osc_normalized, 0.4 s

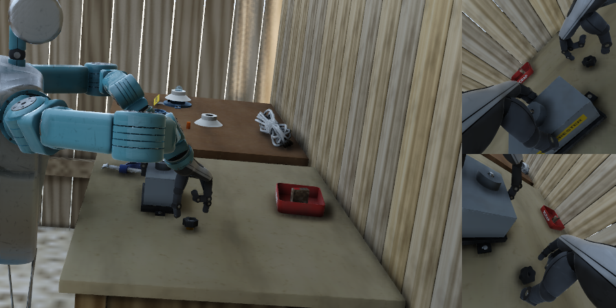R 458 -247 927, 1 -1 -100, 97 22 0, 43, tips 15 7 124, 15 87 125, 6 43 74. L 461 -49 956, 1 2 -100, -93 38 0, 75, tips 15 -2 125, 21 -92 126, 4 -93 126. Camera -271 -1765 1511, 46 85 -25, 89 -44 11

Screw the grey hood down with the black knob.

[0.000, 0.000, 0.000, 0.000, 0.000, 0.000, 0.10, 0.000, 0.000, 0.000, 0.000, 0.000, 0.000, 0.000, 0.000, 0.000, 0.002, 0.005, 0.045, 0.000, 0.000, 0.000, -0.25, 0.000, 0.000, 0.000, 0.000, 0.000, 0.000, 0.000, 0.000, 0.000]
